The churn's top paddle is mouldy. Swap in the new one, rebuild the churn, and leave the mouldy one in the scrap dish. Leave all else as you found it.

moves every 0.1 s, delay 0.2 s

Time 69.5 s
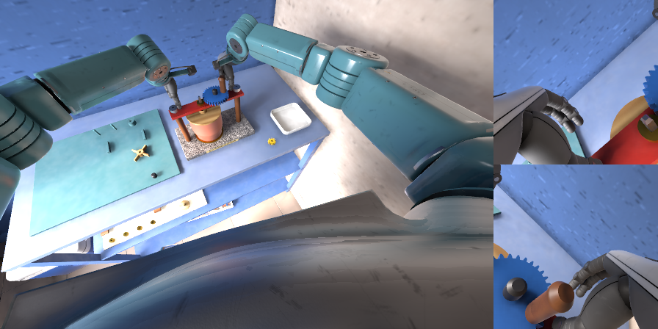C561 R480603395499600501455499589043t520520624i524578625m507578625e546550325 L433603374500600499546499411049t519486625i524422625m507422625e408544288

R513501517t493498500 L488501482t495500499
R503500523t493502500 L498502478t494503500
R491500521t494506500 L510502479t494507500e487497493
R483499513t498509500 L519502485t497511501
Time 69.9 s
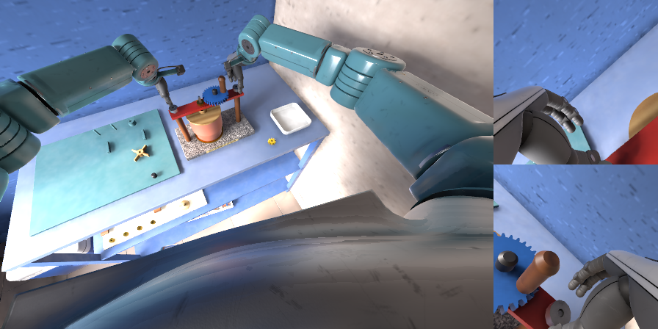C561 R487604397500600500455500589055t518508625i524578625m507578625e551551325 L426603372500600500546500411039t520476624i524422625m507422625e402544285

R479499502t502510500 L523501496t500512501
R480500492t505508500 L522501508t504507501
R487501483t507504500e512501502 L512500518t505502500
R498501478t507499500 L505500518t504500500
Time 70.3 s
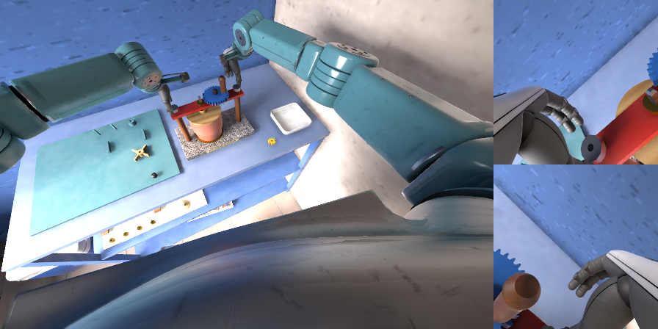C561 R482603402500600500455500589048t508515624i524578625m507578625e538548324 L431603366500600500546500411049t510486624i524422625m507422625e401544285

R510502479t506495501 L506499509t502497500
R519502485t503492501 L509500498t500496500
R524502496t499490501 L507500490t499496500
R522502507t495490501 L502500484t499497500
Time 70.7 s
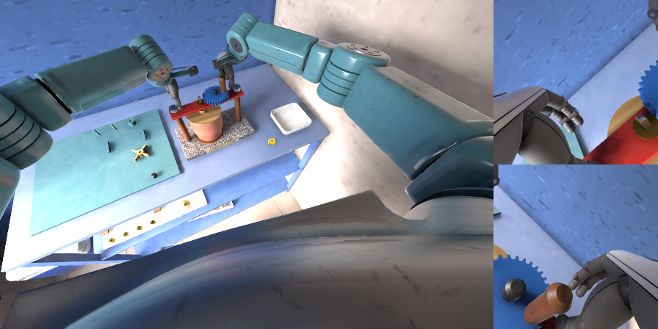C561 R480603395499600501455499589038t518525623i524578625m507578625e546549325 L435603372500600499546499411052t516489624i524422625m507422625e408544288

R514502518t492494500 L493501480
R502502523t493501500 L489501481
R489500520t496503500 L492501489
R482500512t500505500 L497500496
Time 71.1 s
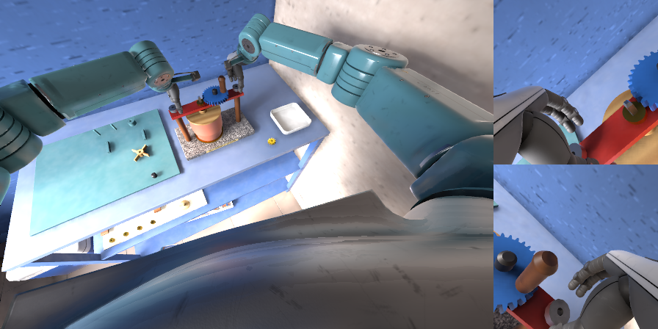C561 R487603397500600500455500589053t517510625i524578625m507578625e551550325 L435603366500600500546500411048t516485624i524422625m507422625e402544286

R480500501t502504500
R481500492t504503500
R488501483
R499501478t504497500
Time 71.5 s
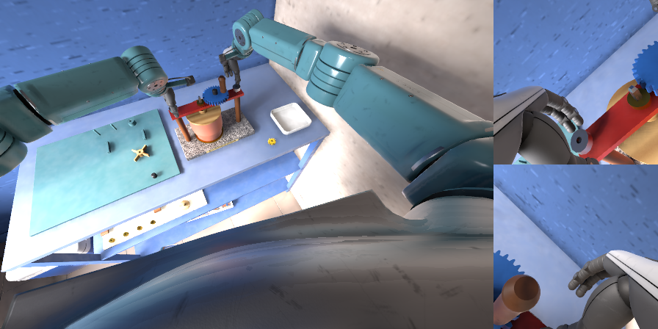C561 R482603402500600500455500589046t511517624i524578625m507578625e538548324 L434603363500600500546500411048t515485624i524422625m507422625e400545283

R512501480t502496500e536502505
R520502483t500502500i500497500m500497500 Lt500496500i500503500m500503500
R522502487t497504500i500495500m500496500 Lt500495500i500504500m500504500
R518501490499504500500t497505500m500496500 L500500500500505500500i500505500m500504500
